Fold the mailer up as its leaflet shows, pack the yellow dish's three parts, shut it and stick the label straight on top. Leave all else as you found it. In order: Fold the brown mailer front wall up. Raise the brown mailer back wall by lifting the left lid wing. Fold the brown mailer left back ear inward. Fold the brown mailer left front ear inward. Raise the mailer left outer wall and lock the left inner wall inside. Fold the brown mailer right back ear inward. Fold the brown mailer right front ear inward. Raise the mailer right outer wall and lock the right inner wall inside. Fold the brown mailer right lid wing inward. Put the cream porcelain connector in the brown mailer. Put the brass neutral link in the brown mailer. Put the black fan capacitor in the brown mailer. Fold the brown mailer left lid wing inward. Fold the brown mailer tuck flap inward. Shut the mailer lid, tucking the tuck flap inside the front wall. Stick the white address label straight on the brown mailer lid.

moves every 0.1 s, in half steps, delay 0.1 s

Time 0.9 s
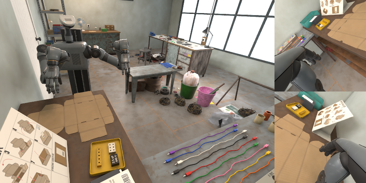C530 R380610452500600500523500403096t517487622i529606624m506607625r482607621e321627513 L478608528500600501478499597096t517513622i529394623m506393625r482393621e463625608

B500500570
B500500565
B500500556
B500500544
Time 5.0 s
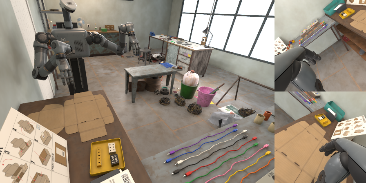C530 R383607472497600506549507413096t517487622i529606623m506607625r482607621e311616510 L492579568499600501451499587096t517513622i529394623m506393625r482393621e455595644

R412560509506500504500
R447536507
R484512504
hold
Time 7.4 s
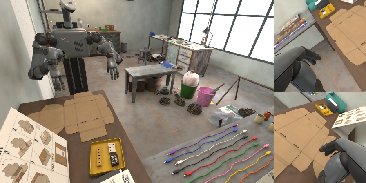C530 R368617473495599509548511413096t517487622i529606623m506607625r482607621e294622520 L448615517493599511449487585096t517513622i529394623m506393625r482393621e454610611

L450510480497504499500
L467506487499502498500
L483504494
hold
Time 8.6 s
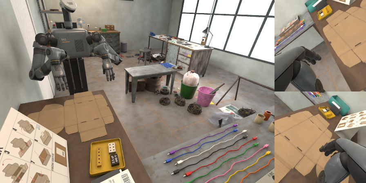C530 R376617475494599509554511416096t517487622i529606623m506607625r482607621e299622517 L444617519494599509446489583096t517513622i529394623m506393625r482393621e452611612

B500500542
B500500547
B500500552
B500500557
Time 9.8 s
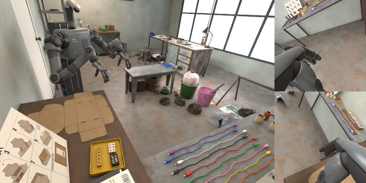C530 R436617511490599504590511457096t517487622i529606623m506607625r482607621e346622506 L471617583490599505410489543096t517513622i529394623m506393625r482393621e431611664

B500500585
B500500586
L498498501 B500500586
B500500585
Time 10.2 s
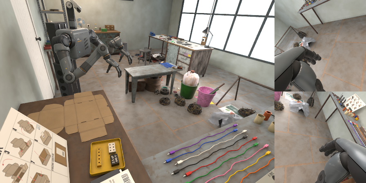C530 R456617537489599502598511481096t517487622i529606623m506607625r482607621e370622510 L471617616489599502402489519096t517513622i529394623m506393625r482393621e412611684

B500500583
L500500500 B500500581
B500500579
B500500576
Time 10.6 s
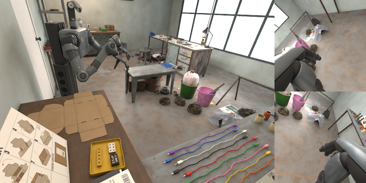C530 R468617567489599499599511506096t517487622i529606623m506607625r482607621e391622519 L463617647489599499401489494096t517513622i529394623m506393625r482393621e389611698

B500500573
B500500569
B500500564
R499500498 B500500559
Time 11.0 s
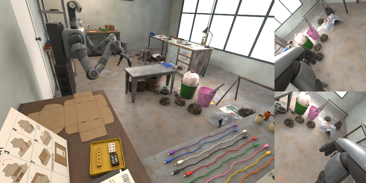C530 R472617594490599497596511527096t517487622i529606623m506607625r482607621e408622532 L450617671489599497404489473096t517513622i529394623m506393625r482393621e366611706

B500500554
B500500548
B500500542
R501498497 L501500497 B500500536
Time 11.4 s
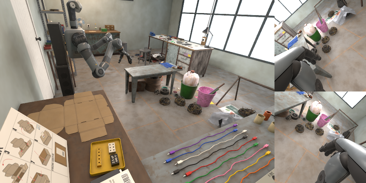C530 R471617614490599495590511542096t517487622i529606623m506607625r482607621e418622543 L437617687490599495410489458096t517513622i529394623m506393625r482393621e348611708

B500500530
B500500524
B500500517
R499500498 L502500499 B500500510
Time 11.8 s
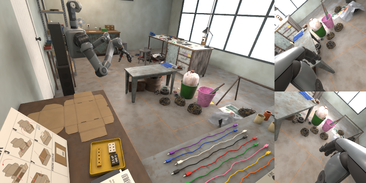C530 R469617625491599494586511549096t517487622i529606623m506607625r482607621e423622550 L429617695490599495414489451096t517513622i529394623m506393625r482393621e338611708

hold
B503500498
B507500493
L502500499 B512500488
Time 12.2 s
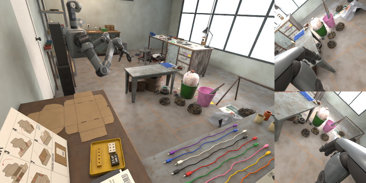C530 R469616626491599495586510550096t517487622i529606623m506607625r482607621e424622552 L429617696491599495414489450096t517513622i529394623m506393625r482393621e336611708

B516500483
B521500479
R502502499 B525499475
B530499472
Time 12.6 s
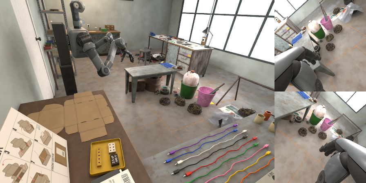C530 R478617624491599495588510546096t517487622i529606623m506607625r482607621e428622551 L441617695490599495412489454096t517513622i529394623m506393625r482393621e347611711

B534499469
R504500499 B538499466
R502500499 B542498461
L502500499 B546498457
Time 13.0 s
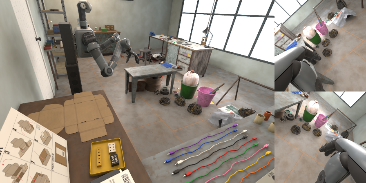C530 R493617617490599496593510536096t517487622i529606623m506607625r482607621e436622550 L464617692490599496408489463096t517513622i529394623m506393625r482393621e370611717

L503500497500502500500 B549498455
B552498452
B556497448
B559497445
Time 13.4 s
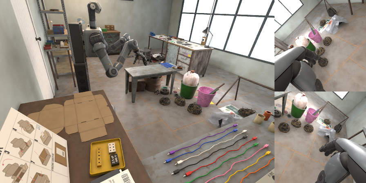C530 R514617605490599497597510523096t517487622i529606623m506607625r482607621e447622548 L495617683490599498403489478096t517513622i529394623m506393625r482393621e405611722

B562497443
R501502497 B564496441
B566496438
B568496437
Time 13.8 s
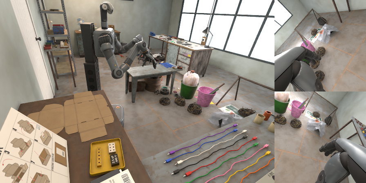C530 R537617587489599499599511505096t517487622i529606623m506607625r482607621e461622542 L533617667489599499401489496096t517513622i529394623m506393625r482393621e450611721

B571496437
R501500497 B572495434
B573495433
B574495432
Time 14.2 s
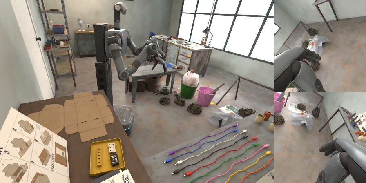C530 R561617557489599501598511483096t517487622i529606623m506607625r482607621e478622530 L576617636489599502402489518096t517513622i529394623m506393625r482393621e513611706

B574495433
B574495431
B575495432
B575495432
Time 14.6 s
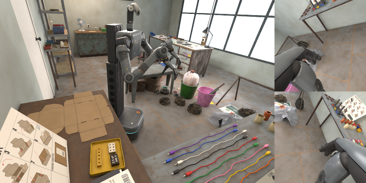C530 R575617530490599503593511465096t517487622i529606623m506607625r482607621e487622520 L604617605490599504407489536096t517513622i529394623m506393625r482393621e549611688

B574495432
B573494432
B572495434
B571495437
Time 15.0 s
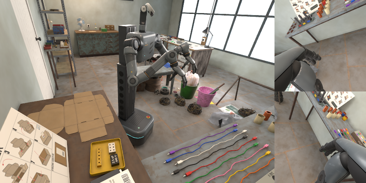C530 R585617496491599505583511446096t517487622i529606623m506607625r482607621e497622505 L629617563491599506417489555096t517513622i529394623m506393625r482393621e593611656

B569495439
B567495439
B565496442
B563496444
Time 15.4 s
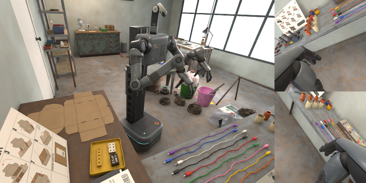C530 R588617464492599507571511431096t517487622i529606623m506607625r482607621e503622490 L644617521492599508429489570096t517513622i529394623m506393625r482393621e627611619

B560496446
B557496449
B554497454
B551497458
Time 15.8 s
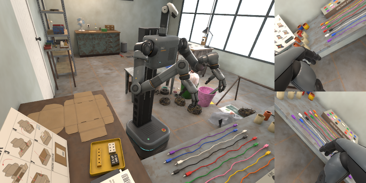C530 R585617436493599509558511420096t517487622i529606623m506607625r482607621e506622475 L650617482494599509442489581096t517513622i529394623m506393625r482393621e651611581

B547498461
B543498464
B539498468
R499498503 L499498503 B535499471
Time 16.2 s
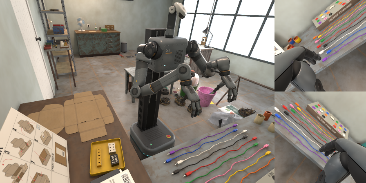C530 R579617414495599509547511413096t517487622i529606623m506607625r482607621e506622464 L650617452495599510453489588096t517513622i529394623m506393625r482393621e664611548

B531499476
R501498502 B527499480
B523499484
R501500502 L501500504 B518500489
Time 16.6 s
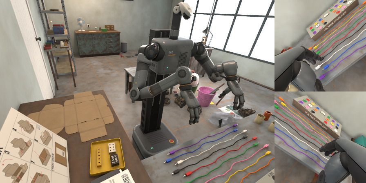C530 R574617401496599510540511409096t517487622i529606623m506607625r482607621e506622456 L648617433496599510461489591096t517513622i529394623m506393625r482393621e670611526

B514500492
R501498504 B509500493
B504500495
hold
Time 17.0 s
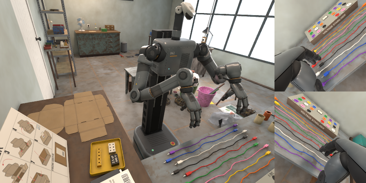C530 R574617396496599510538511408096t517487622i529606623m506607625r482607621e506622452 L648617426496599510463489592096t517513622i529394623m506393625r482393621e673611517

hold
hold
hold
L499500498500498500500
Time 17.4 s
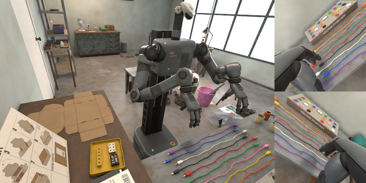C530 R573617396496599510537511408096t517487622i529606623m506607625r482607621e506622452 L648617426496599510463489592096t517513622i529394623m506393625r482393621e673611517

hold
hold
hold
hold
hold
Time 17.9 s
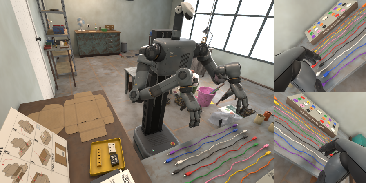C530 R573617396496599510537511408096t517487622i529606623m506607625r482607621e506622452 L648617426496599510463489592096t517513622i529394623m506393625r482393621e673611516

B500500496
B500500490
B500500481
B500500474
R497500499 L497500499 B500500467
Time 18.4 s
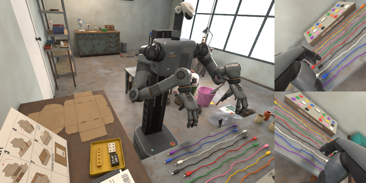C530 R570617396496599510535511407096t517487622i529606623m506607625r482607621e504622453 L645617424496599510465489593096t517513622i529394623m506393625r482393621e673611513

B500500462
R498500501 B500500456
B500500450
B500500444
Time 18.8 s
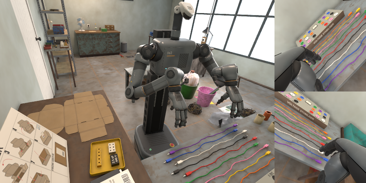C530 R553617396497599510522511403096t517487622i529606623m506607625r482607621e494622463 L631617414498599510478489597096t517513622i529394623m506393625r482393621e670611497

R498500501 L497500499 B500500439
B499500434
B499500430
B500500426
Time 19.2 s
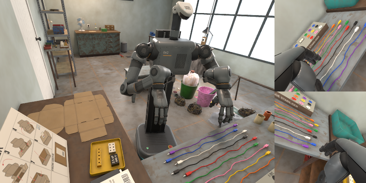C530 R532617400499599511506511401096t517487622i529606623m506607625r482607621e486622474 L612617404499599511493489599096t517513622i529394623m506393625r482393621e665611482

B500500423
B500500420
R498500501 B499500417
B499500416
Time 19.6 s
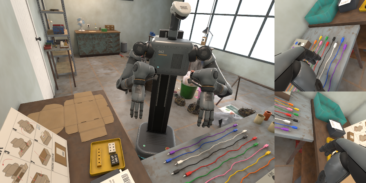C530 R505617410502599511483511402096t517487622i529606623m506607625r482607621e477622493 L584617396502599511516489598096t517513622i529394623m506393625r482393621e652611460

L499498503 B499500415
B500500414
B500500414
B500500416
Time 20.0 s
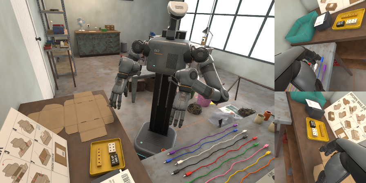C530 R478617430504599510459511409096t517487622i529606623m506607625r482607621e472622517 L551617396504599510541489591096t517513622i529394623m506393625r482393621e633611440

B500500418
B499500419
B499500421
B500500424
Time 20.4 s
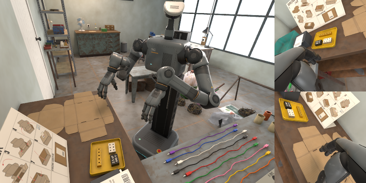C530 R455617457507599508436511424096t517487622i529606623m506607625r482607621e474622545 L516617405507599508564489576096t517513622i529394623m506393625r482393621e605611423

B500500429
B500500433
L502500499 B500500438
R502498499 B500500443
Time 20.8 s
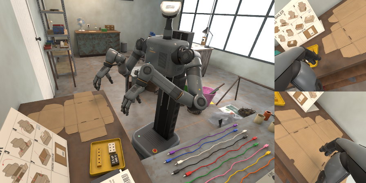C530 R444617479508599507423511438096t517487622i529606623m506607625r482607621e479622559 L494617416509599507577489563096t517513622i529394623m506393625r482393621e588611418

B499499449
B499499454
B500499460
R501500497 L502500499 B500499467
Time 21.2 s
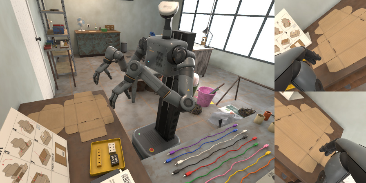C530 R439617499509599505414511451096t517487622i529606623m506607625r482607621e485622573 L478617429509599505586489549096t517513622i529394623m506393625r482393621e571611415

L501500497 B500499474
B500499481
B500499487
L502500499
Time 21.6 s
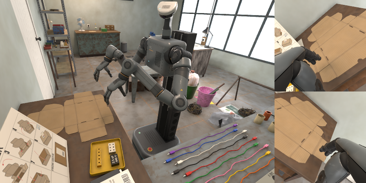C530 R437617509510599505410511458096t517487622i529606623m506607625r482607621e490622579 L471617436510599504590489542096t517513622i529394623m506393625r482393621e562611415

hold
hold
hold
hold
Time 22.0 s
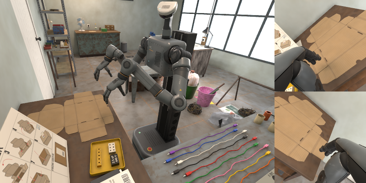C530 R437617510510599505409511459096t517487622i529606623m506607625r482607621e490622580 L470617437510599504591489541096t517513622i529394623m506393625r482393621e561611415

R500500500
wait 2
B500500500
Lm500513500r500505501
Lm500539491r502527499
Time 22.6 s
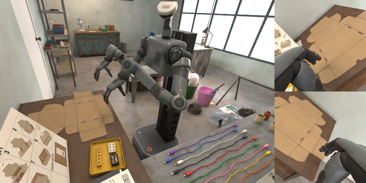C530 R437617510510599505409511459096t517487622i529606623m506607625r482607621e490622580 L470617437510599504591489541096t517513622i529394623m506396625r482394621e561611415

Li500501500m500556469r505559478
Lm500546455r504558453
Lm500523462r502534450
Lm500506480
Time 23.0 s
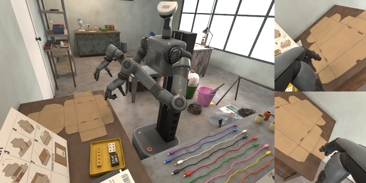C530 R437617510510599505409511459096t517487622i529606623m506607625r482607621e490622580 L470617437510599504591489541072t517513622i529395624m506454587r487457588e561611415

Lm500501493
Lr500500496
hold
Rm500487500r500495501
Rm500461491r502473499
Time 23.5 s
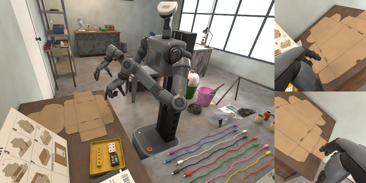C530 R437617510510599505409511459096t517487622i529606623m506607625r482607621e490622580 L470617437510599504591489541071t517513622i529395624m506456575r487460567e561611415

Ri500499500m500444469r505441478
Rm500454455r504442453
Rm500477462r502466449
Rm500494480
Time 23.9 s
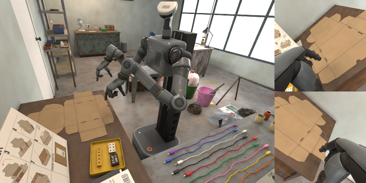C530 R437617510510599505409511459074t517487622i529605624m506550595r487549599e490622580 L470617437510599504591489541071t517513622i529395624m506456575r487460567e561611415

Rm500499493r500499491
Rr500500497
R488506496 L491506488
R453520483498498501500 L468520459501500502500
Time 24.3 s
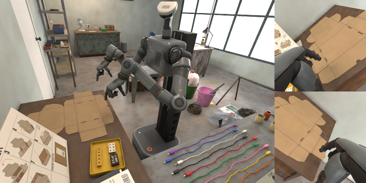C530 R437617510510599505409511459071t517487622i529605624m506544575r487540569e490622580 L470617437510599504591489541071t517513622i529395624m506456575r487460567e561611415

R423534471496496500500 L447532432501502504500
R411540467496496500500 L439536422503502503500
R412538469496496501500 L439536422504500505500
R414536470494498502500 L441536422502500506500
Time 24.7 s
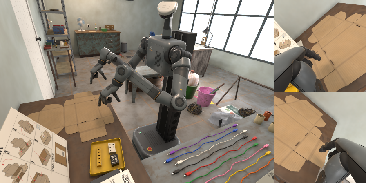C530 R424623505510599503410510457071t517487622i529605624m506544575r487540567e486620576 L461623425509599506591490540071t517513622i529395624m506456575r487460567e560610414

R414538470494498502500 L442536424502502506500
R413538468494496502500 L440536424502502506500
R413538466494496502500 L439536422
R413538468494496502500 L439536422500500506500
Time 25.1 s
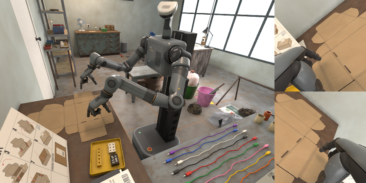C530 R403632497510599500412509454071t517487622i529605623m506544575r487540567e476614568 L447632406506599508592491539071t517513622i529395624m506456575r487460567e552606413

R424540473495498504500 L446538430500500506500
R448542481 L462542448
R471540490497498503500 L476540469501500504500
R488534496 L489536487
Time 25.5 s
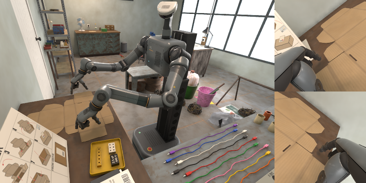C530 R389640491509600498412507453071t517487622i529605623m506544575r487540567e472610563 L437640393504600509592493539071t517513622i529395624m506456575r487460567e546604413

R497530499 L497532497
R502530499 L501530502498500501500
R502526499 L501524502
L500514500
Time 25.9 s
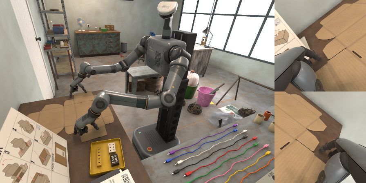C530 R388647491508600497413506452071t517487622i529605623m506544575r487540567e473610562 L436647392503600509592494539071t517513622i529395624m506456575r487460567e545605415

R500502500
hold
L500498500
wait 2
R500502500 L500502500
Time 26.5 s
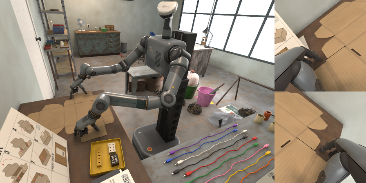C530 R388648491508600497413505452071t517487622i529605623m506544575r487540567e473611562 L436649392503600509592494539071t517513622i529395624m506456575r487460567e545606415

R500506500 L500504500
L500504500
Ri500499500
Ri500498500
Ri500497501
